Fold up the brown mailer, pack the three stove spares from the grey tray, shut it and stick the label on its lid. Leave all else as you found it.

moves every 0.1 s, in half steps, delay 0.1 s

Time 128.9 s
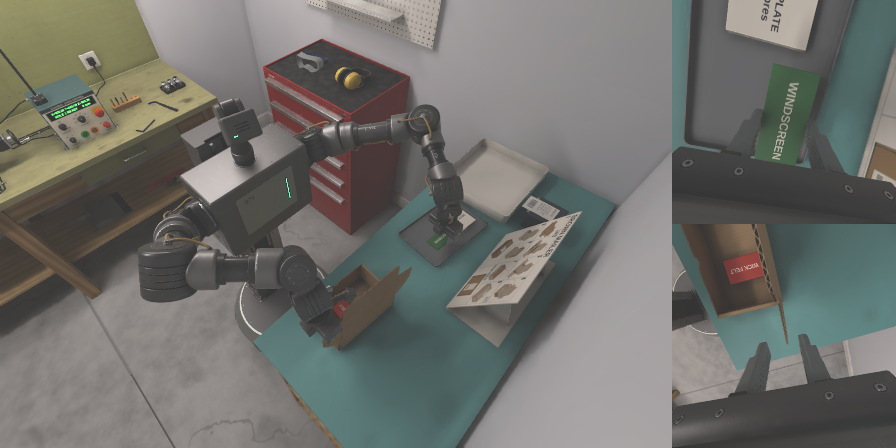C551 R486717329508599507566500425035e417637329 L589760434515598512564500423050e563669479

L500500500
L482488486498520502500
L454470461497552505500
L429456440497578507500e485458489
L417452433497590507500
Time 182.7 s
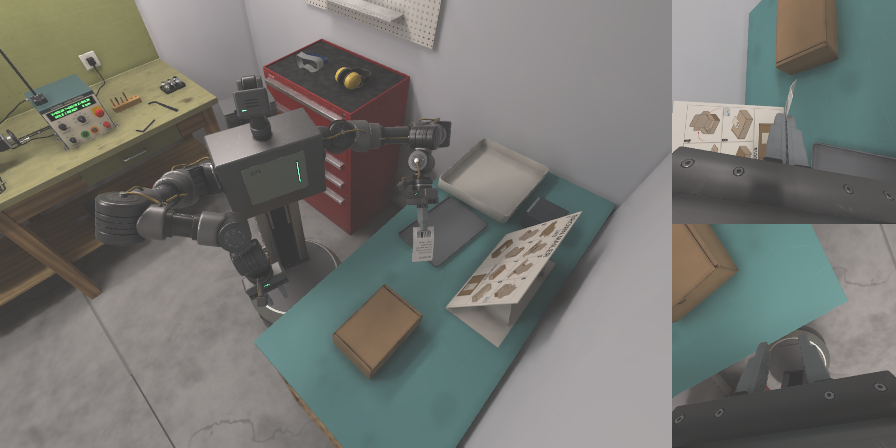C551 R449730358517598497411514456035e378641364 L560723414501563422467573559000e586706514

L498500498
hold
hold
B502500505
B507500519
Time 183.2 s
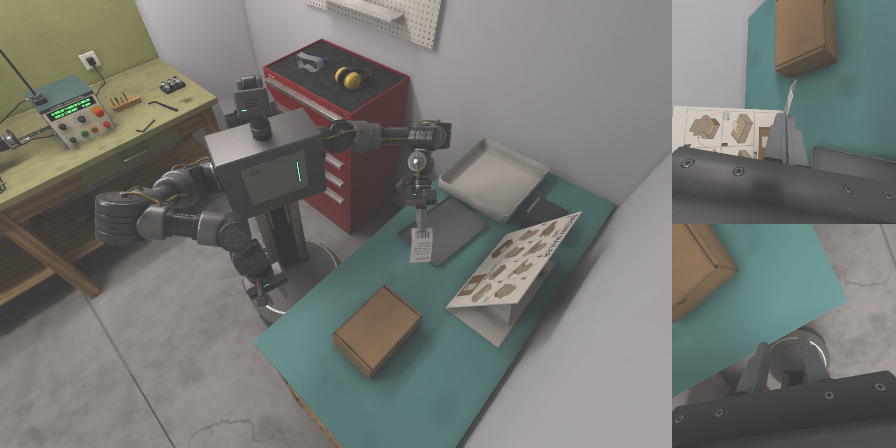C551 R450730358517598497411514456035e378641364 L560723413500563422467574559000e586706514

R502500500 B515500537
L506502501 B521501552
R508502498 B523501559
B522501557
B518501546
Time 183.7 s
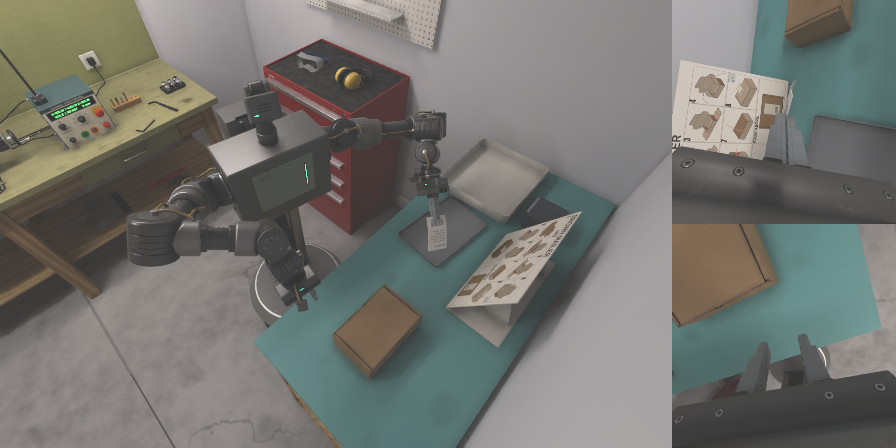C551 R478730355517599500421514441035e407641348 L577723430514563424457573552000e583706534

B512501531
hold
R494500499 L495498497
hold
hold
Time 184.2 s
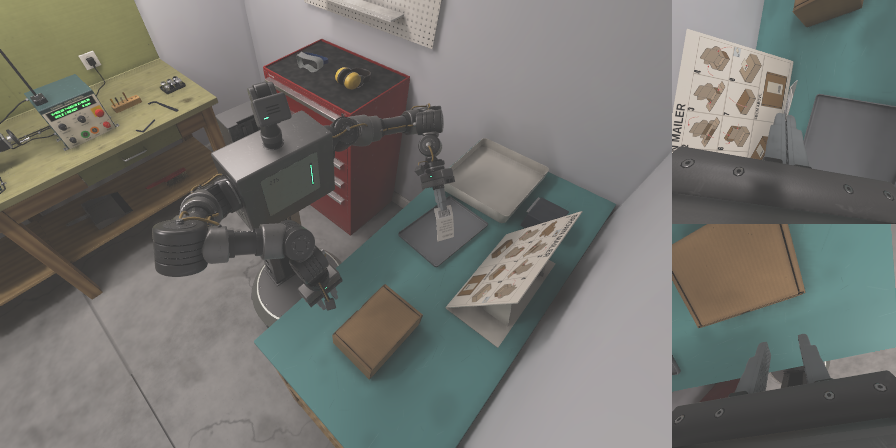C551 R486730356517598501424514436035e416641344 L581723435519563424454574550000e582706540

R502500500
hold
hold
hold
R502502489 L483500477502496500500
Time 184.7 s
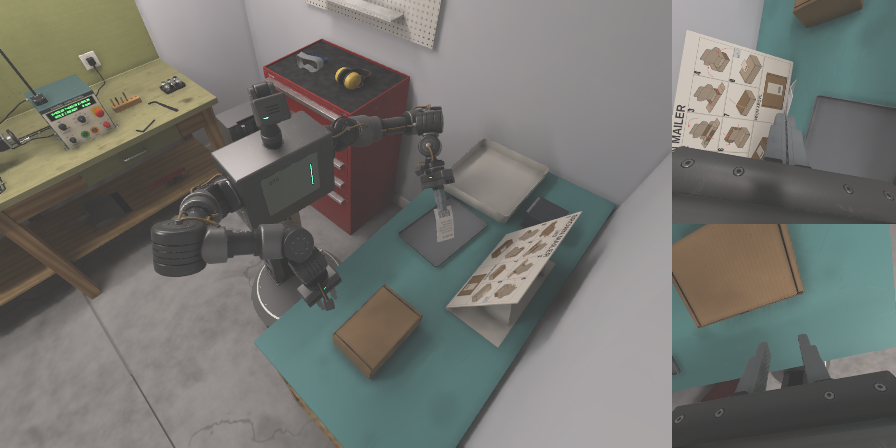C551 R486730356517598501424514436035e415641344 L581723435519563424454574550000e582706539

R505506478500498500500 L465502453503494497500e533490411
R508508470 L456502434505492495500e538452397
R507508468500498500500 L454502434505492495500e529422401
R506506472500498500500e502504498 L453500439505492495500e522406399
R506506474e503510495 L451500439505492495500e511394387
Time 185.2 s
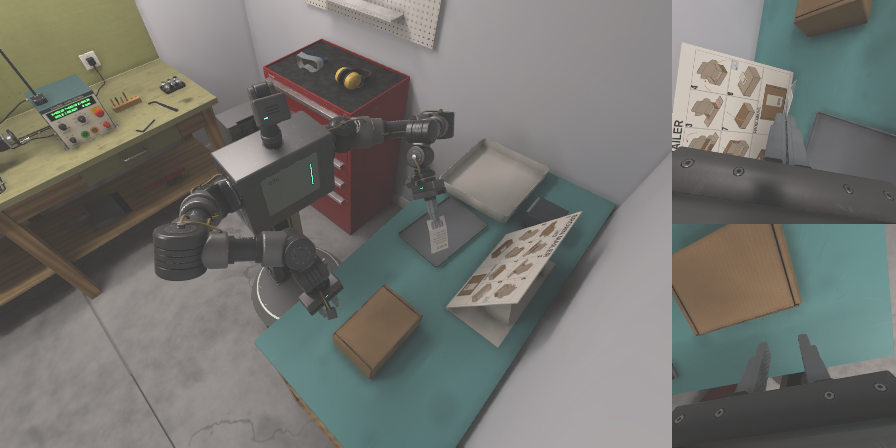C551 R487732350517599501425514435035e416643343 L571724421525564428453573549000e589695515

R509506467500498500500e505510493 L445500428507490494500e497372361
R510510461500496500500 L438504416507490494500e472360332
R511512457 L437504410508488492500e447360321
R509512459 L433504411508488492500e424370324
R510510461500498500500 L433502413508488492500e399380334
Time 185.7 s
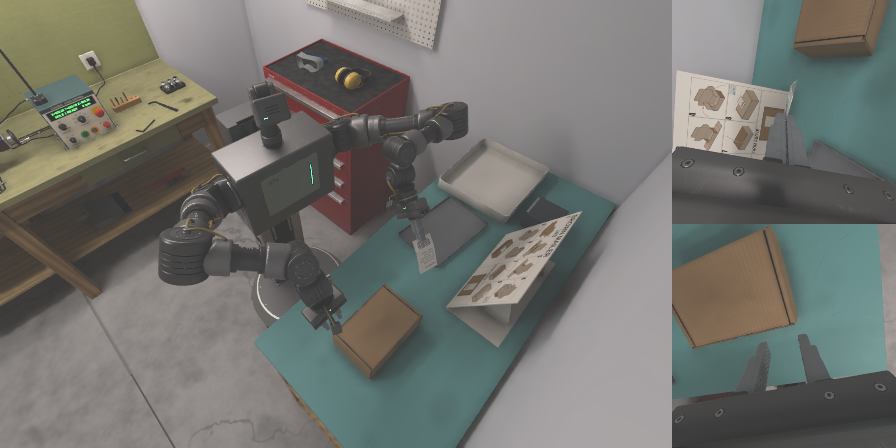C551 R490734340517599502426514434035e418646342 L556724401535567434453573549000e581663476

R512508460500496498500 L434502414507488494500e381392353
R511508459 L433502413507486494500e366402368
R509510459498496500500 L433502411507488494500e355418385
R509510459 L432502409506488492500e348432399
R512508460500498500500e515520493 L433502411506488492500e357458409
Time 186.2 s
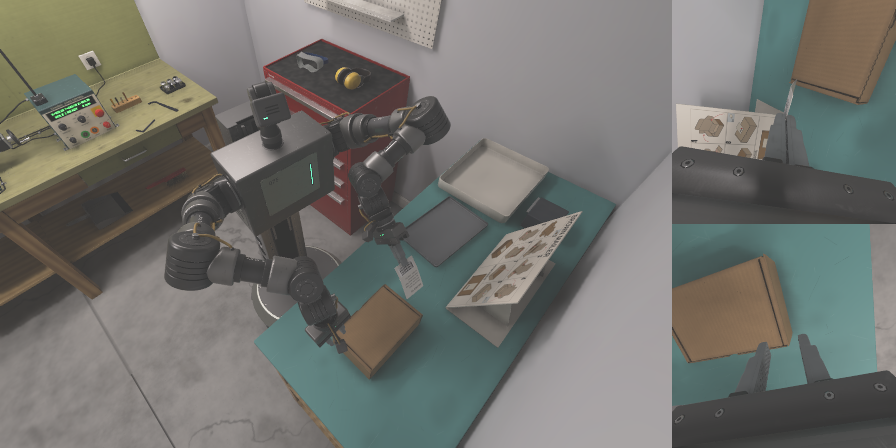C551 R493737330517599502429514431035e421649341 L540725379545568442452573548000e548640444

R512508460500498500500e512528489 L433502413507490494500e375492417
R512510460500496500500 L433502411507490494500
R513512458 L432504409
R513510458 L435512410
R512508460500498500500e520522498 L442530423
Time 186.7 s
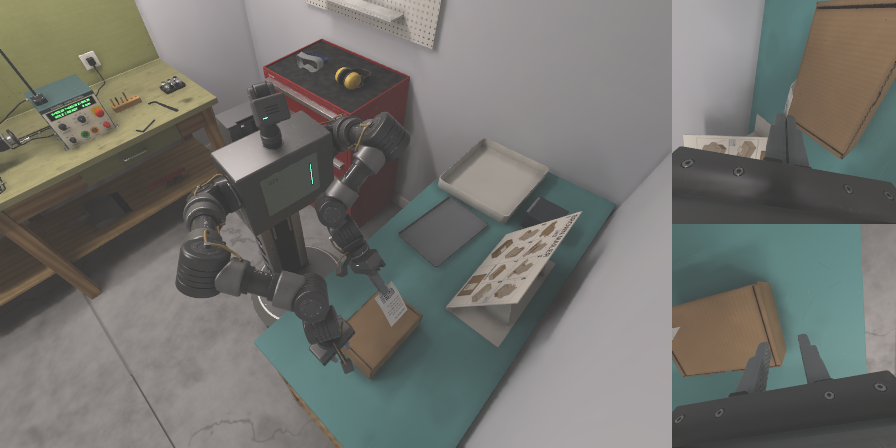C551 R495739321517599503430514430035e425653340 L525726358552568449451573548000e526642429

R511508465500496500500e518526496 L454544441
R507506478e509520496 L474534465
hold
hold
hold
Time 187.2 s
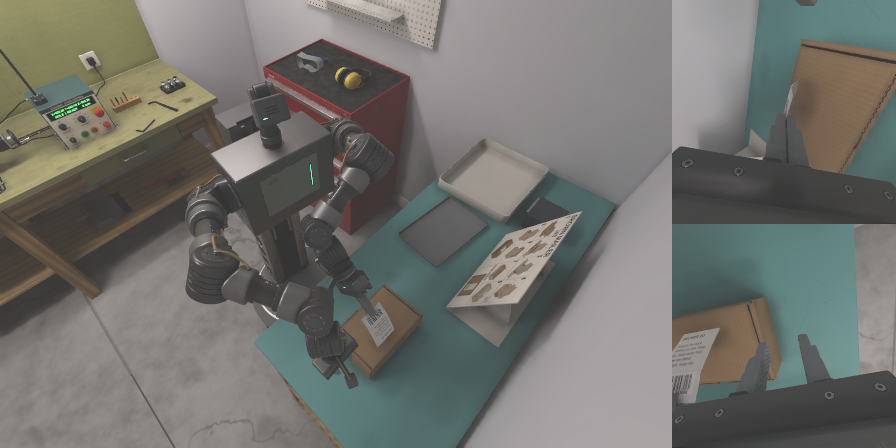C551 R497740315517599503431514429035e428658339 L517732348552568449452573548000e515651420

hold
R500500498
hold
L500500500
L500500500
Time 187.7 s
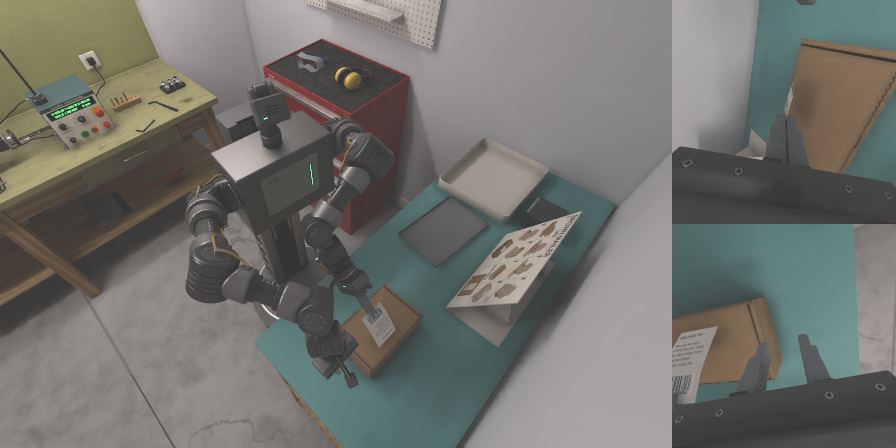C551 R497740315517599503431514429035e428658339 L518732348552568448452573548000e515650420

hold
hold
L500514500
R505502505498500500500 L499528504
R530508524497500503500 L492534510
R559518544495500505500 L485534516
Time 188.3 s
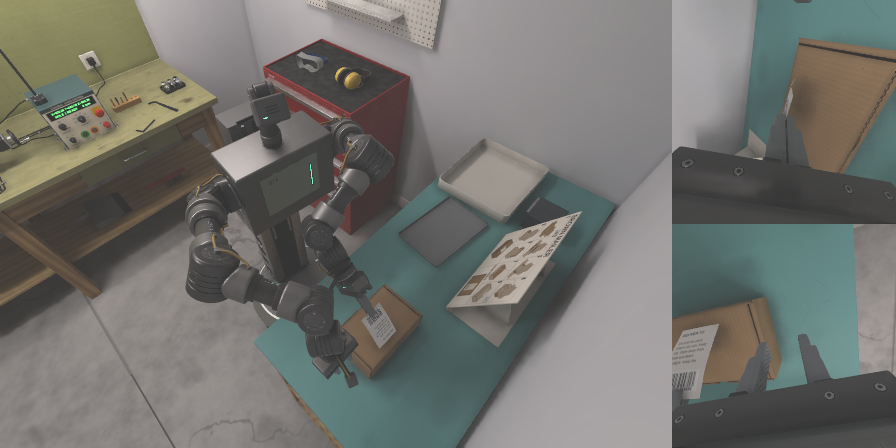C551 R497740316517599502431513429035e430658340 L517736348552568449452573548000e515653419

R579522558496500509500 L482536520
R582526562494502510500 L482542522
R577526561494502510500 L484546518
R571532562494502508500 L485548514
R567536563494502508500 L490540508
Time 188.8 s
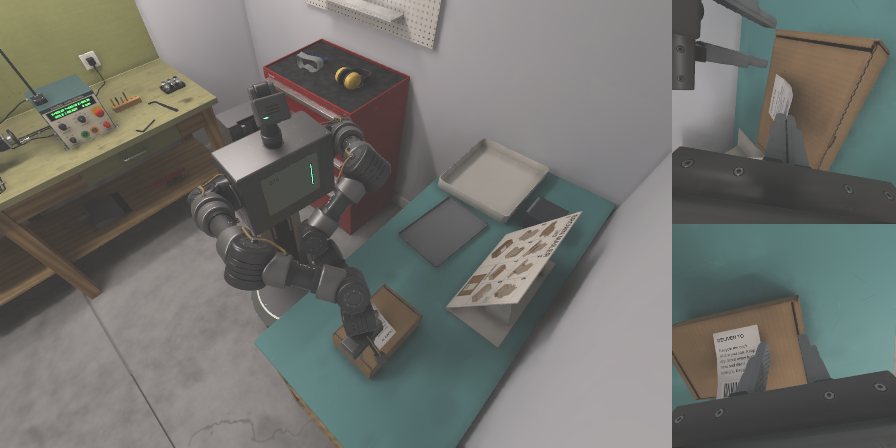C551 R516746330509600498430505429035e452663352 L513746353552568448452573548000e512659416

R563538562495500507500 L495530505
R542536542497500505500 L498514502
R518534518498500502500
R500528502
R498522498 L498500498500500500516
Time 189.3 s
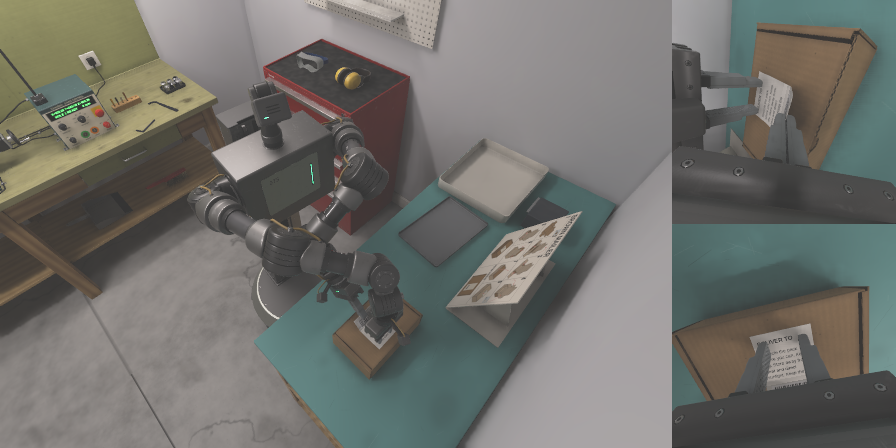C551 R526754340505600495429500429035e464669360 L512751354552568448451573548000e512662414

R500512498 L498500500
R500510500 L498500502e504504499
L497496505e506506499
L492494508502500502500e511502502
L485486514508500506500e516492507
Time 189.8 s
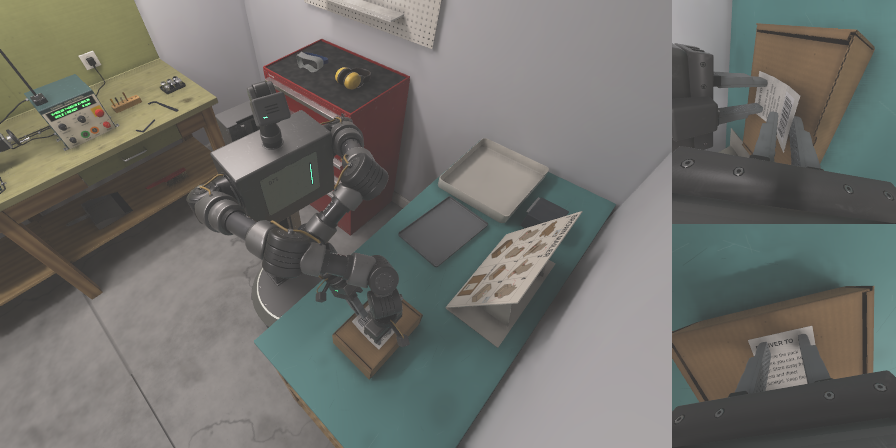C551 R526756340505600495429500429035e464670359 L511750354552568448452573548016e512662414

L484478522513500511500e520474514
L501462541513500513500e532442532
R500508500 L526450560513500513500e538414551
R498496502 L555454570511500512500e563418562
R492484508 L575466569511500512540
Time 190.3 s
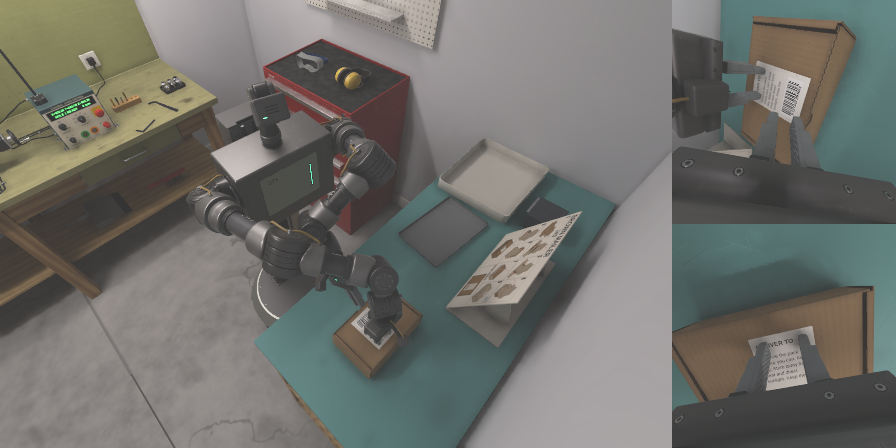C551 R526756340505600495429500429035e464670360 L512742364545577455445564554016e521649423

R478480521 L586478565511500512540
R463488535 L588482562512500510540
R464502533 L588484562512500510540
R478512521 L585484561510498510527
R492520510 L589484560510498510500e589488585
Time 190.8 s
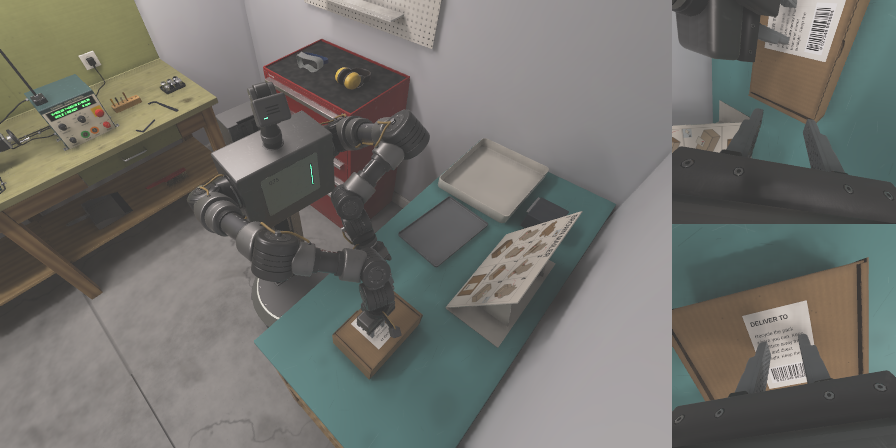C551 R520754346505600495429500429035e457666354 L533737380538585462440553560065e546643440

R499522504 L590486562510500510500e579490589
R500514500 L590484562510500510500e576494594
R498508500 L581484560510500510500e567500589
R497496503 L553490537
R492482508 L524498515
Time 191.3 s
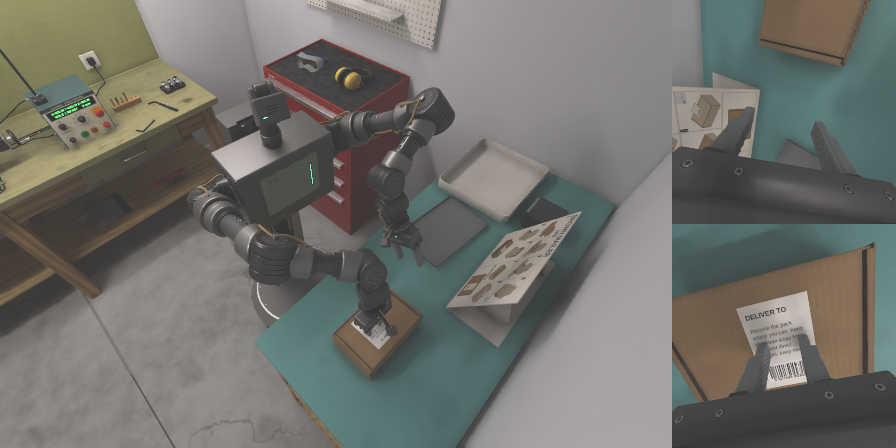C551 R519756346505600495429500429035e457667354 L552733393531590469437544563070e561642458

R476480522e480472494
R461488535 L498498498
R463504535 L498498498500500500500
R480514521 L500498500
R494520508
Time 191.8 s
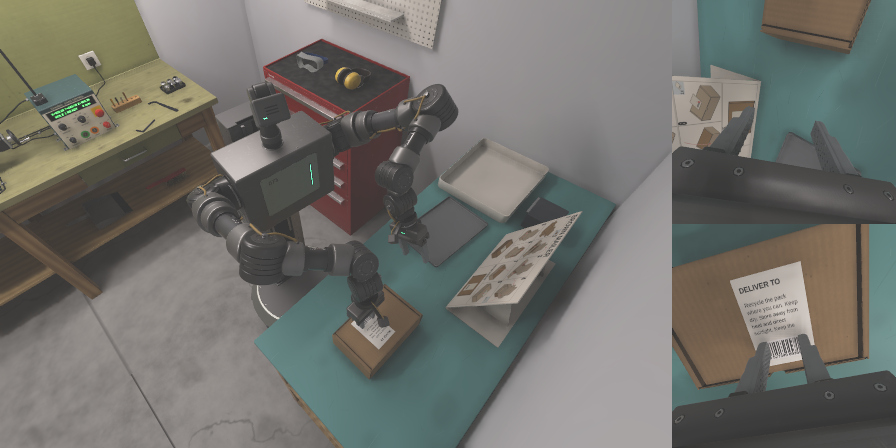C551 R513754352505600495429500429035e452663351 L555732395530590470436543564070e563642461

R498520502
R498512500
R498510500
hold
hold
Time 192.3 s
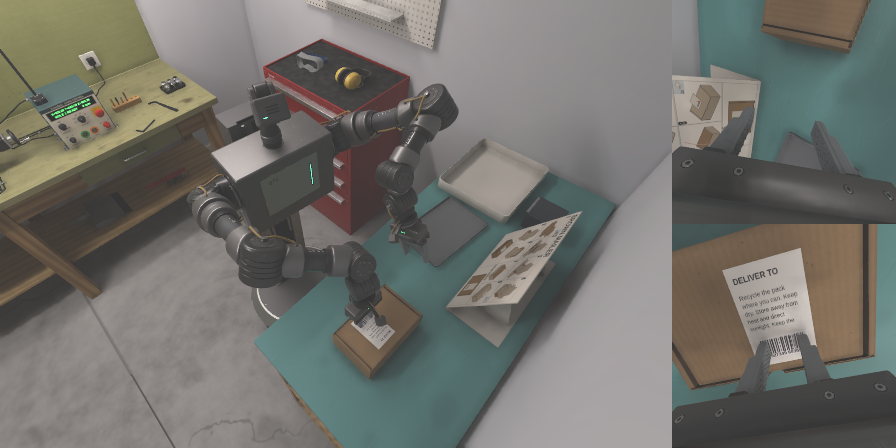C551 R513757353505600495429500429035e452665350 L555732395530590470436543564070e563642461

R498490500
R495470497
R484442483499500496500
R466428467496500491540
R447436448495500489540
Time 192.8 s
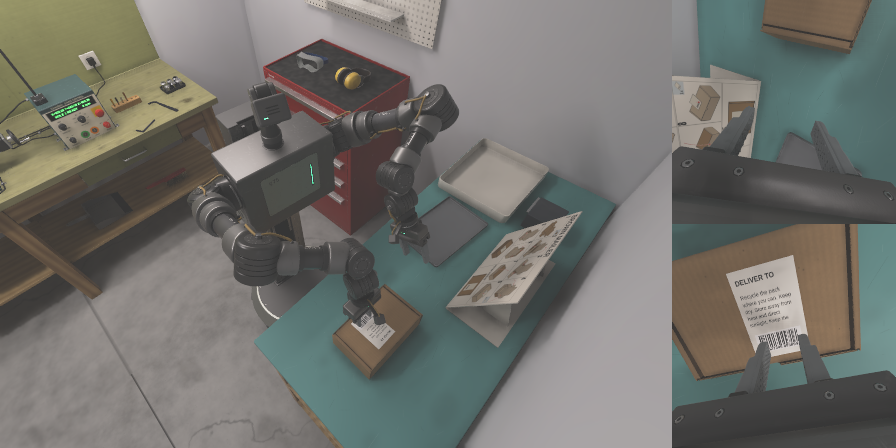C551 R510748350508600494429501429036e446658349 L555733395530591470436542564070e563642461

R435454437495498489540
R431470429497498488529
R431476429497500488500e401484461
R429478430495500489500
R429476430495498489500
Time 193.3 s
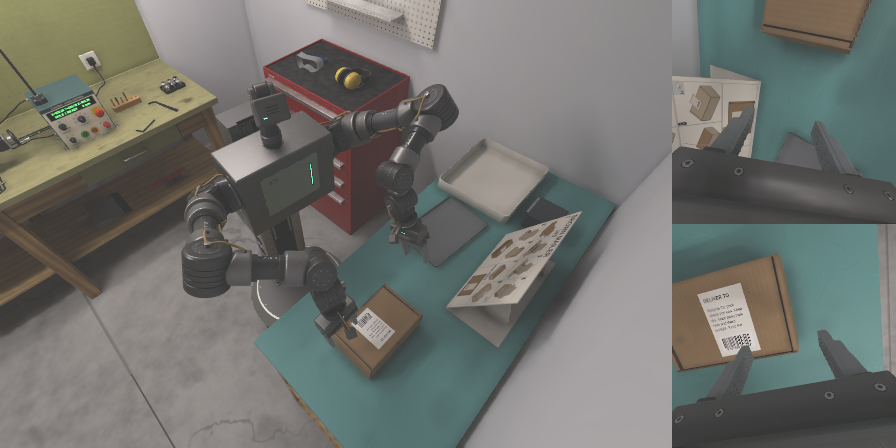C551 R493739334518598491430506429079e422653339 L555732395530591470436542564070e563642461

R426476428495498489500
R434478433496500491500
R455486457
hold
hold
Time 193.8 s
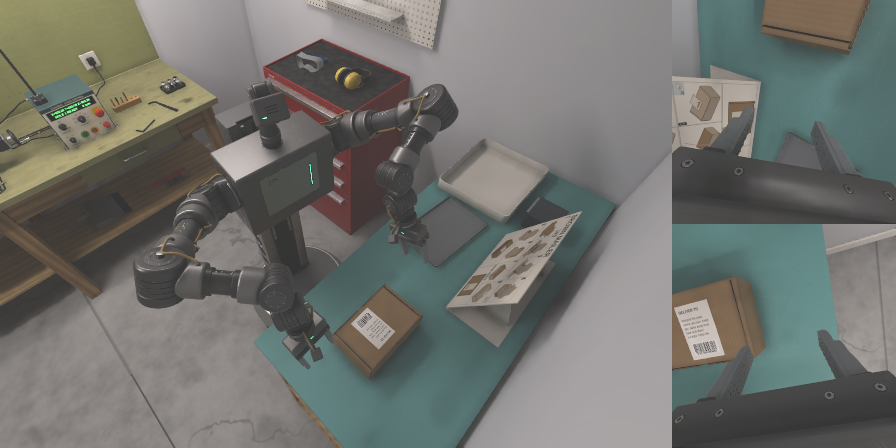C551 R480735321524596488431509428079e404654335 L555732395530591470436543564070e563642461

R502500502500500500500
hold
hold
hold
hold
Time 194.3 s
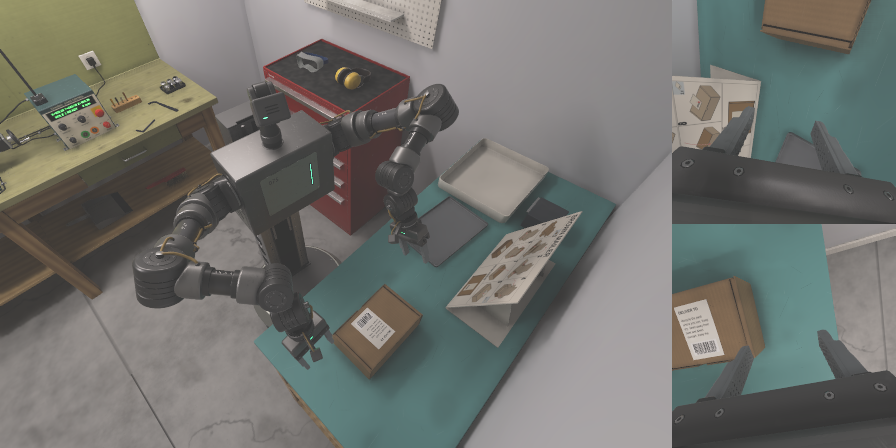C551 R480735321524596488431509428079e404654335 L555732395530591470436542564070e563642461

hold
hold
hold
hold
hold
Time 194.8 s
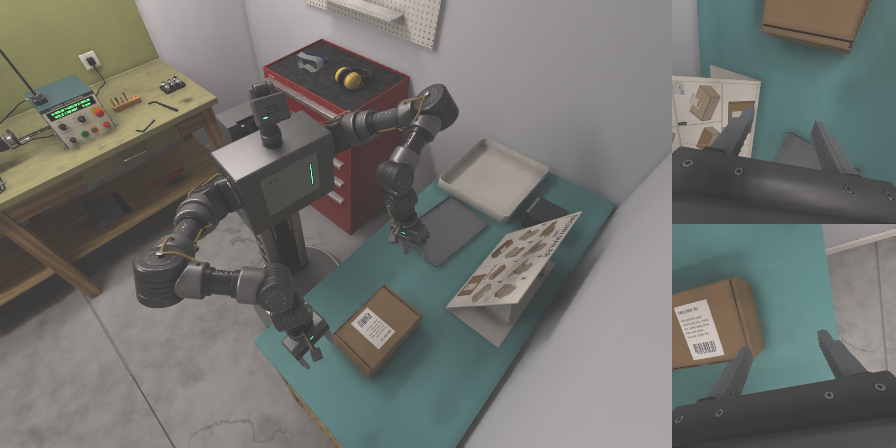C551 R481735321524596488431509428079e404654335 L555733395530591470436542564070e563642461

hold
hold
hold
hold
hold
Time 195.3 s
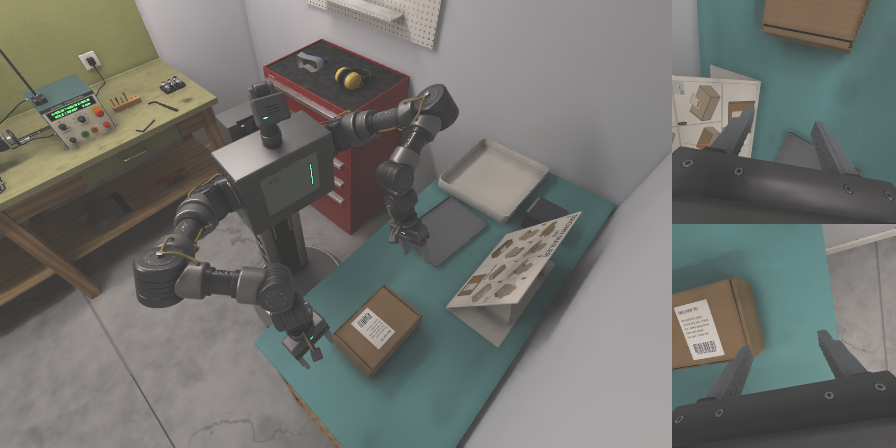C551 R481735321524596488431509428079e404654335 L555733395530591470436542564070e563642461

done
